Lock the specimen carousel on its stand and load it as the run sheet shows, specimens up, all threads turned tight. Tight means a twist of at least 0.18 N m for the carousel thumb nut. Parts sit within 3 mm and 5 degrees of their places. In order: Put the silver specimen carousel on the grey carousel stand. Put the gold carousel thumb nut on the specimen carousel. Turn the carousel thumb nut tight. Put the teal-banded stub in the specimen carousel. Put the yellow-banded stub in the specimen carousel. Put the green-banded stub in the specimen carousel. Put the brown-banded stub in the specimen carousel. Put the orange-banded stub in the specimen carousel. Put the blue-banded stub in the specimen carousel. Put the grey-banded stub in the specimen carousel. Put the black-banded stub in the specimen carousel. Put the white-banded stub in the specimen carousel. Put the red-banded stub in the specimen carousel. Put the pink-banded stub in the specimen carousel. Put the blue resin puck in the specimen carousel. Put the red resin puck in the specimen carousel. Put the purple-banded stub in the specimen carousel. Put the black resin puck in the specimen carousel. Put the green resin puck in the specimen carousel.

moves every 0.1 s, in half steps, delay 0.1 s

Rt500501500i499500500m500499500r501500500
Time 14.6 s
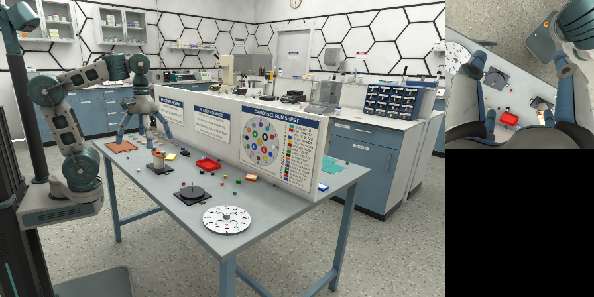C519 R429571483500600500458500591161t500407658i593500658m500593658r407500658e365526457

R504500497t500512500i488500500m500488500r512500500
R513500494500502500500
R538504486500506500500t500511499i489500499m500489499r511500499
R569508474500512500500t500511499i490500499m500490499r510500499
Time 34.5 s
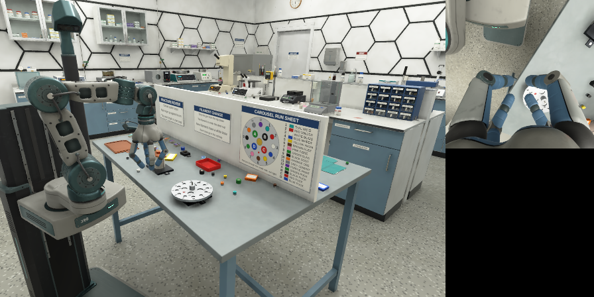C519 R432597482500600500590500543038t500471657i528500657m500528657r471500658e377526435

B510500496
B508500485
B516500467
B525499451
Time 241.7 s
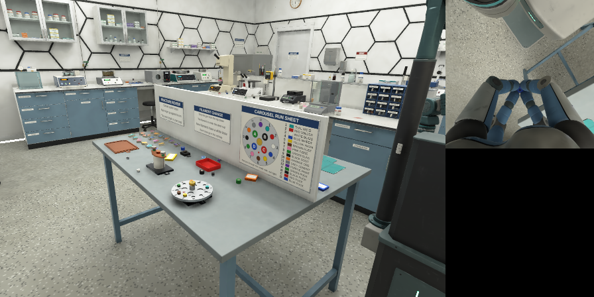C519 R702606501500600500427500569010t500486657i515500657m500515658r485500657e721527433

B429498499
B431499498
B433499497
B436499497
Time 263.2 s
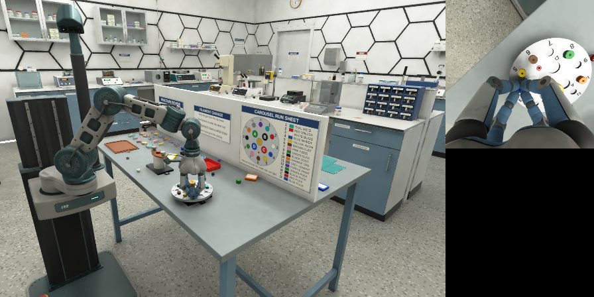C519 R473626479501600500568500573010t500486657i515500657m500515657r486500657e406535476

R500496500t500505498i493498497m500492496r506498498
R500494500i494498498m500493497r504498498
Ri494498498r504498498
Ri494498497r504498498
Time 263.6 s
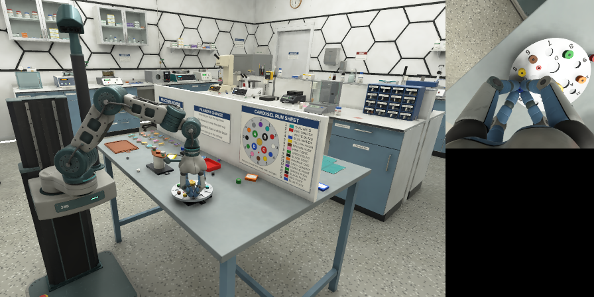C519 R473625480501600500568500573010t500486658i515500657m500515658r486500657e405535476

Rt500502499m500497499
Rt500501500i498500499
Rt500503501i498500501m500498501r502500501
Rm500497501
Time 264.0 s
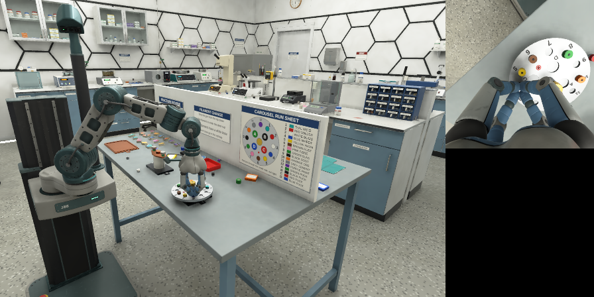C519 R473625480501600500568500573003t500489656i512500656m500511656r487500656e405535476

Rt500499500i496500501r503500501
Ri494500500m500494500r505500500
Rt500502499i497500499m500497499r502500499
Rt500506498i493500496m500493496r506500497
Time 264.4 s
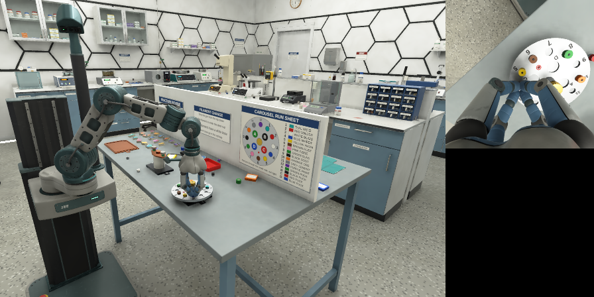C519 R473625479501600500568500573004t500488658i511500659m500511659r488500658e405535476

Rt500508497i491500494m500490494r509500495
hold
Ri491500495
Rt500503498i495500497m500496497r505500497
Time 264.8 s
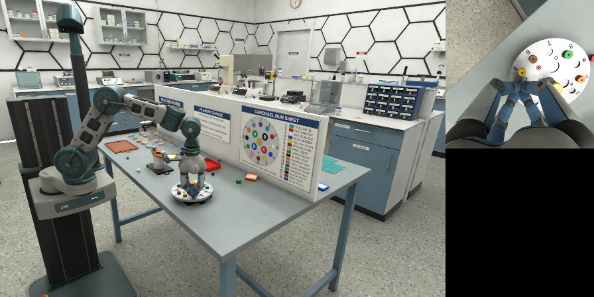C519 R473625479501600500568500573000t500490658i511500658m500510658r488500658e405535476

R500498500t500501500i499500500m500500499r501500500
R500494500t500489500i510500500m500511500r490500500
R500488500t500487500i514500500m500514500r487500500
R500480500t500488500
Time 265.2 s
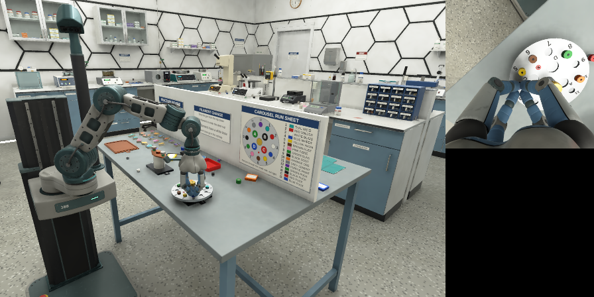C519 R473624479500600500568500573012t500485658i515500658m500516658r484500658e405535476

R502476500
R506472501
R512466502
R514464502
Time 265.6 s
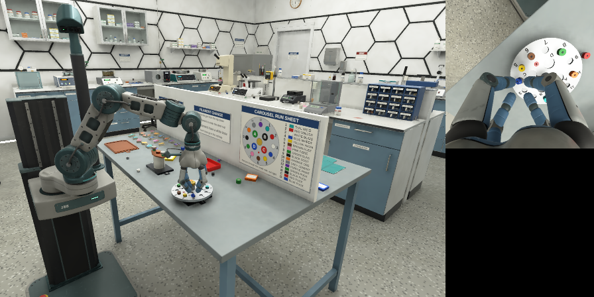C519 R474619480501600500568499573030t500476658i525500658m500524658r475500658e404534476

R510474500
R506486499
hold
hold
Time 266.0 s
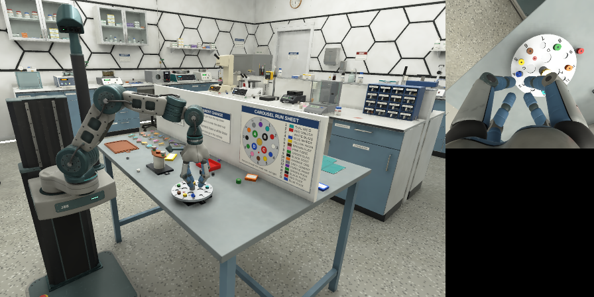C519 R476614480501600500568500573030t500476658i525500658m500525658r475500658e405534477

hold
R497506496500498500500t500490500i509500500m500510500r491500500
R492512489498498500500t500478500i521500500m500521500r479500500
R479512473496496503500t500473500i531500499m500531499r469500499
R464508455495492505500t500465499i537500499m500536499r463500499
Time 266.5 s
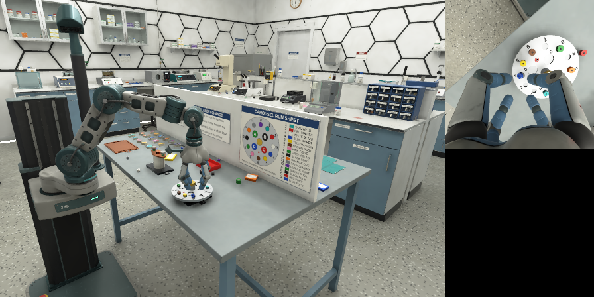C519 R475615478500600499567501574059t500460658i538500658m500538658r462500658e405534476

R451502437493490505500t500463499i539500499m500538499r461500499
R444500430491488506500t500462499i539500499m500539499r461500499
R447500436493488507500
R457500448493490507500i514500499m500515499r486500499
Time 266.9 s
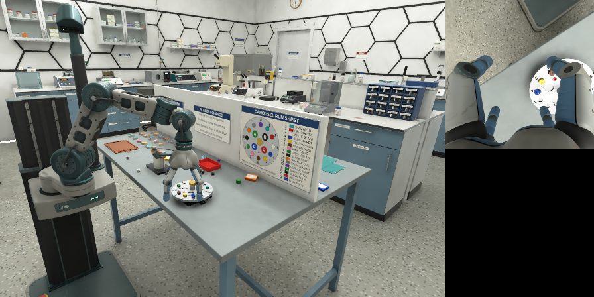C519 R466616467497600495562506578141t500419658i579500659m500579658r421500658e398532472

R472500466t500497500
R485500484
R495500495
R500500498
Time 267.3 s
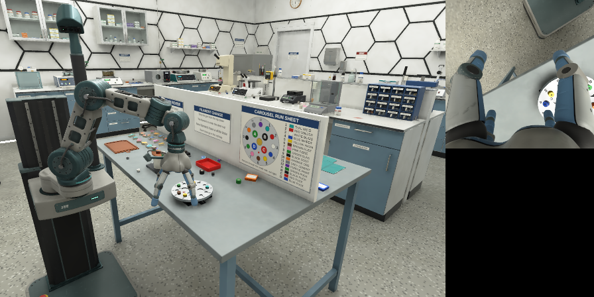C519 R459616459495600492558510581161t500407657i594500657m500594657r406500657e394530469

hold
hold
R500504500
R500510502
R498516502500500502500
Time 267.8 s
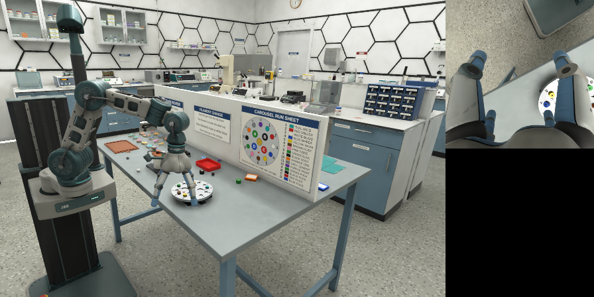C519 R459617459494599491558510581161t500407657i594500657m500594657r406500657e395530469

R498520500
R498518500
R500514500
R500510500
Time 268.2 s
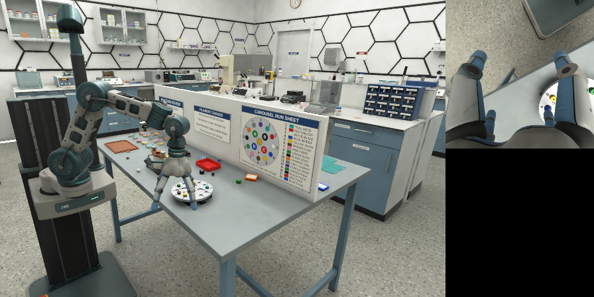C519 R459620459493599492558511581161t500407657i594500657m500594657r406500657e396531469

R500508500
R501504504
R501502506
R501500508
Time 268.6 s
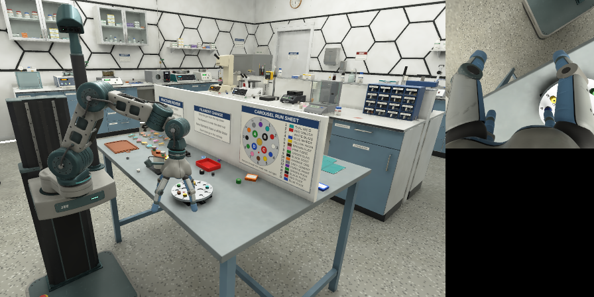C519 R459622459494599492558510581161t500407657i594500657m500594657r406500657e396531469

R501500508
R502500510m500499500
R502500510
R501500506
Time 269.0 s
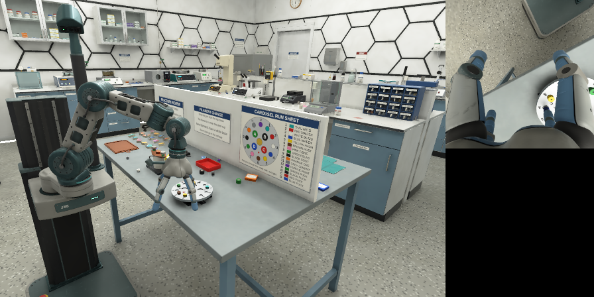C519 R460622461494599492558510581161t500407657i594500657m500593657r406500657e397531470

R501502504
R500502502
Rm500500501
hold
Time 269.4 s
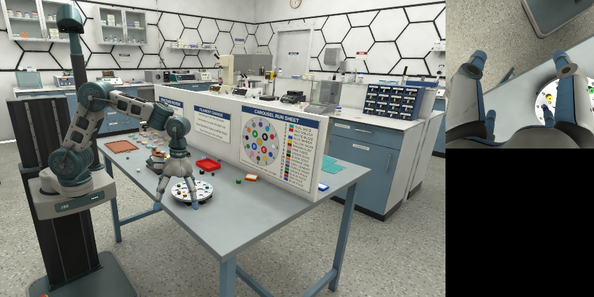C519 R460622462494599492558510581161t500407657i594500657m500593657r406500657e397531470

hold
R500500500
R500498500
R500492500
R500484500
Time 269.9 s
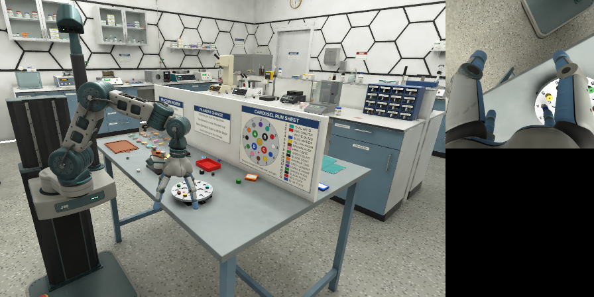C519 R460621462494600492558510581161t500407657i594500657m500593658r406500657e397531470

R500478500498498500500m500500499
R500478500
R500480500
R500482498
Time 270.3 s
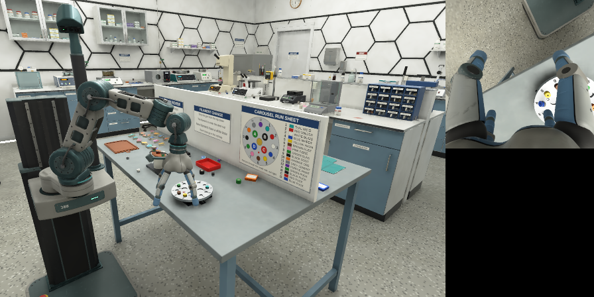C519 R460617462494599491558511581161t500407657i594500657m500593658r406500657e396531471

R500486498
R500492500
hold
hold
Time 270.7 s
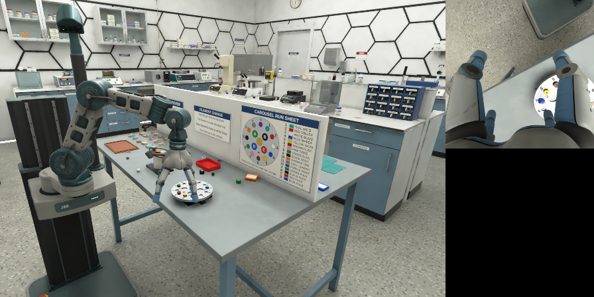C519 R460614462494599491558511581161t500407657i594500657m500593657r406500657e395530471

hold
R500504498
R499508496
R497514492
R496518488
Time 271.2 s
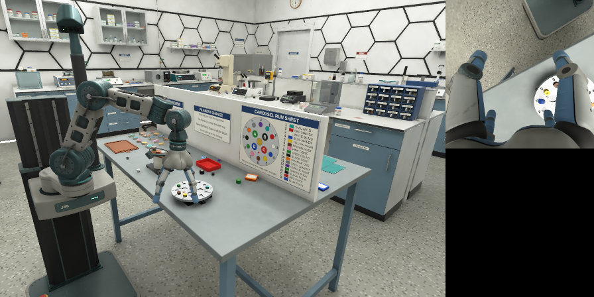C519 R460615462494599491557511581161t500407657i594500657m500593657r406500657e395530471

R498518488
R498518490
R499514494
R500508498
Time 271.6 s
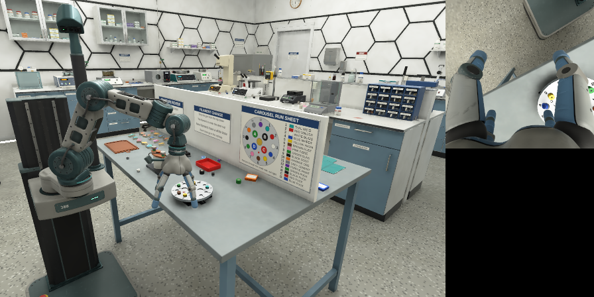C519 R459619459494599491558511581161t500407657i594500657m500593657r406500657e396531470

R500506500
R500506500
R500506500
R500504500
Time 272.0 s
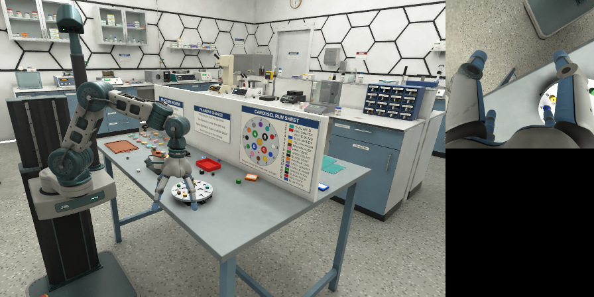C519 R459621459494599491558511581161t500407657i594500657m500593657r406500657e396531470

R501502504
R501502506
R501500506
R501500506
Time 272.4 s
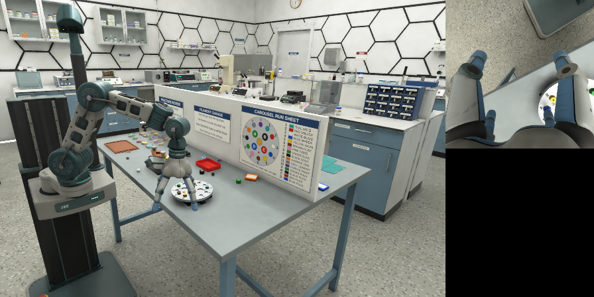C519 R459621460494599491558511581161t500407657i594500657m500593657r406500657e396531470

R501502506m500500501
R503502508
R503504506498500502500
R503504506
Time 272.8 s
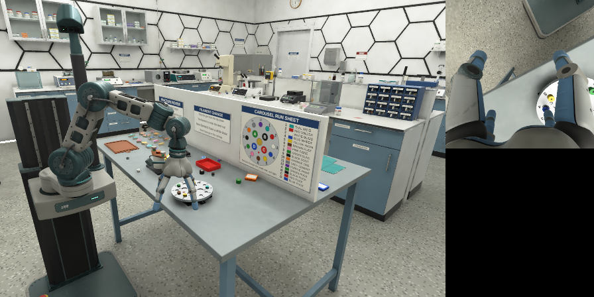C519 R460621461494599491558510581161t500407657i594500657m500594657r406500657e397531470

R501502506
R501502504
R500504502
Rm500500499
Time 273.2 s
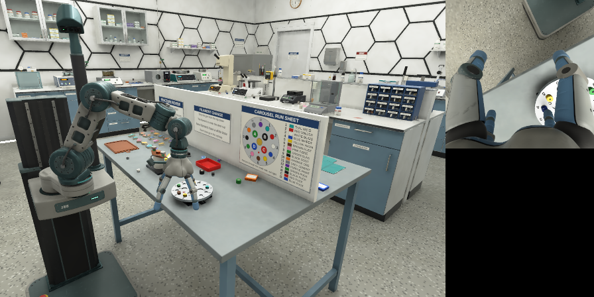C519 R460622462493599491558512581161t500407657i594500657m500594658r406500657e398532471

R500502502
hold
hold
hold
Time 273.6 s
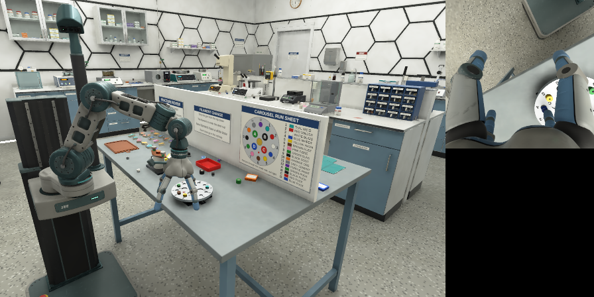C519 R460622462493599491558511581161t500407657i594500657m500593657r406500657e398532471

hold
R500496500
R500488500
R500478500
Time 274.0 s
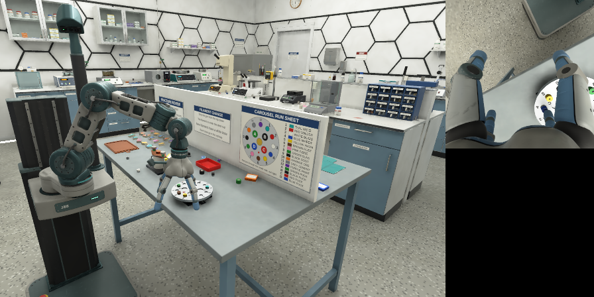C519 R460622462493599491558511581161t500407657i594500657m500593657r406500657e398532471

R500472500
R500476500
R500484500
R500492500
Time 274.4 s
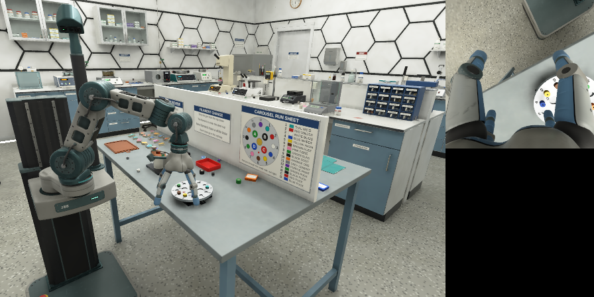C519 R460617462493599491558512581161t500407657i594500657m500593657r406500657e397531472

hold
hold
hold
R495492505t500512500i488500500m500487500r512500500
R487478516
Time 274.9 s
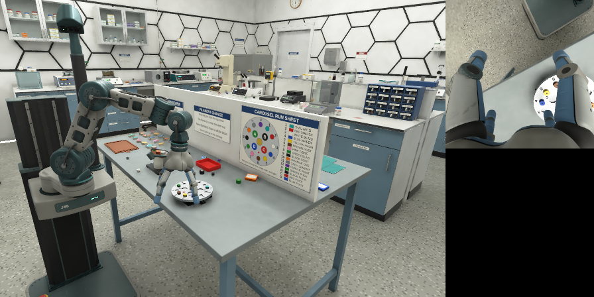C519 R460616463493599491558512581161t500407658i593500658m500593657r407500657e396531472

R470454541502500498500t500511500i489500500m500488500r511500500
R455436568t500511500i490500500m500488500r511500500
R438438589t500511500i489500500m500488500r511500500
R430454603502500500500t500511500i490500500m500488500r511500500
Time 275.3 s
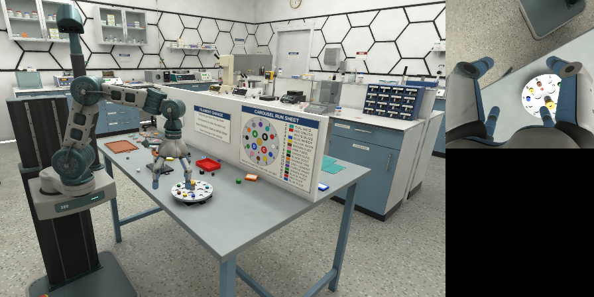C519 R453606473495599491558510581132t500425658i578500658m500576658r423500658e389527474

R427476607t500511500i490500500m500488500r511500500
R423490608504500501500t500511500i490500500m500488500r511500500
R425498608t500511500i490500500m500488500r511500500
R425500608504500499500t500511500i490500500m500488500r511500500
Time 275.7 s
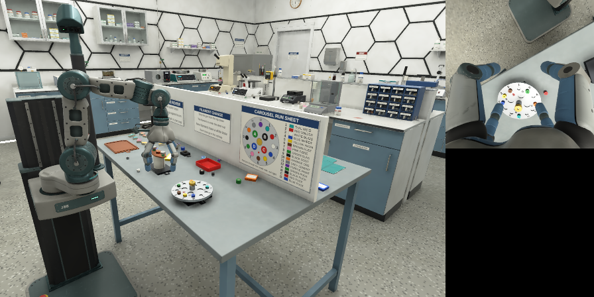C519 R440601493496600492558509581107t500437658i567500658m500563658r434500658e375523478

R425500610t500511500i489500500m500488500r511500500
R425500610t500512500i489500500m500488500r511500500
R425500610504500501500t500512500i488500500m500488500r512500500
R425500610t500513500i488500500m500488500r512500500
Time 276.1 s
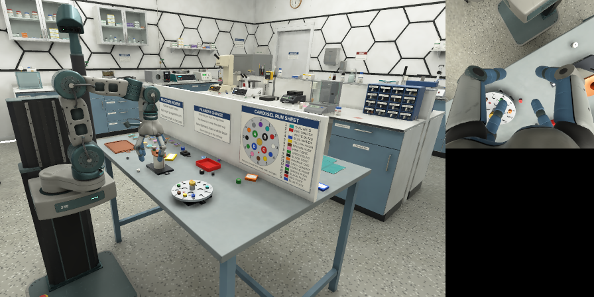C519 R422601519497600494558507581075t500453658i553500658m500547658r449500658e368523480

R425500608504500499500t500513500i487500500m500488500r513500500
R425502610t500513499i487500499m500488499r513500499
R425500610504500499500t500514499i486500499m500487499r513500499
R425500610t500512500i487500500m500488500r513500500
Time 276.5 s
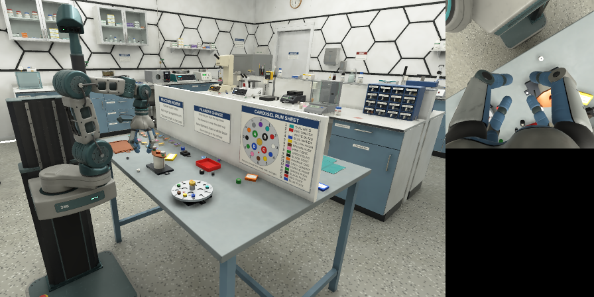C519 R407601542498600495558505581044t500470658i538500658m500533657r464500658e369524484

R425502610504500499500t500505500i488500500m500489500r512500500
R425508612t500503500i489500500m500496500r507500500
R425526610504498499500t500502500i494500500m500496500r506500500
R425546610t500501499i498500499m500499499r502500499
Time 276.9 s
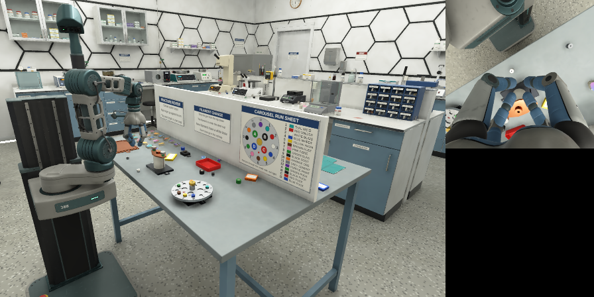C519 R391602565499600497558503581024t500479657i523500658m500522657r477500658e372523497

R425564608504500499500t500504498i495500497m500493497r506500497
R427572607t500499500i499500500m500501500r501500500
R435558596506500499500t500502500i496500499m500497499r504500499
R444536580t500504498i492500497m500494497r507500497
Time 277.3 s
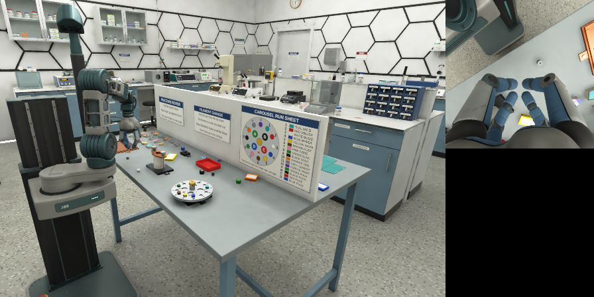C519 R376616588500600498558502581020t500481657i520500657m500519656r481500656e372524519

R462514553t500505498m500493497
R481504530m500495498r505500498
R496500511i498500499
Rt500495503i507500504m500507504r493500504
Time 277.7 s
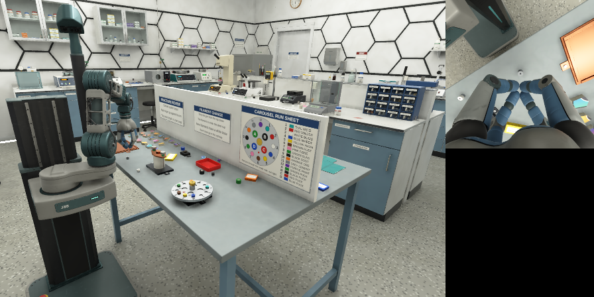C519 R369619598500600499558500581009t500485655i513500654m500513653r487500654e370525531

R500500500
hold
hold
R494506499
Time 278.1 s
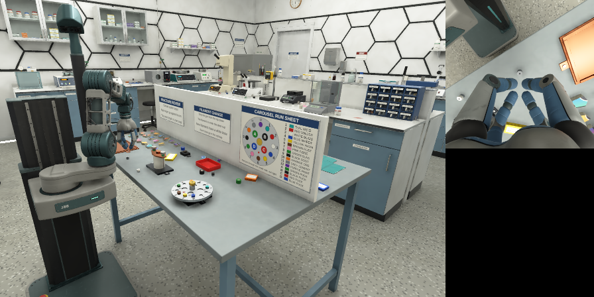C519 R369619598500600500558500581020t500481658i519500657m500519657r481500657e370525531

R486514498
R483532497
R487550496
R493558497
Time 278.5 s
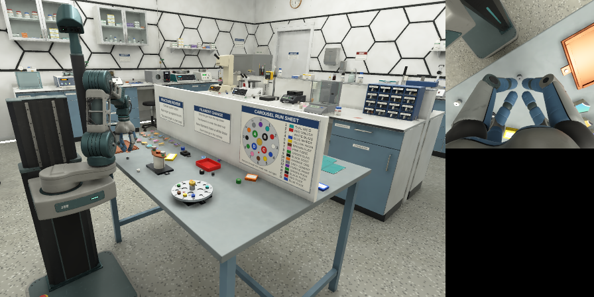C519 R366623597500600500558500581021t500480658i520500658m500520657r480500657e369526532

R498554498
R500538500
R500522500
R500508500
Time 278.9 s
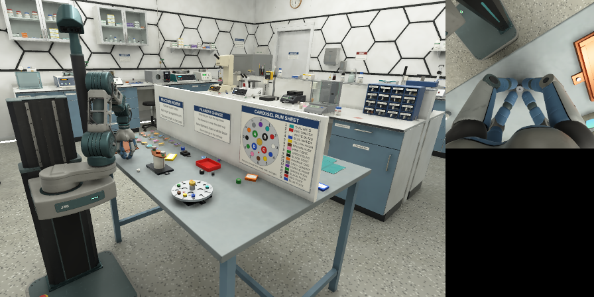C519 R366633597500600500558500581021t500480658i520500658m500520657r480500657e369527538

hold
hold
Rt500506500i495500500m500495500r505500500
hold
Rt500506500i495500500m500495500r505500500
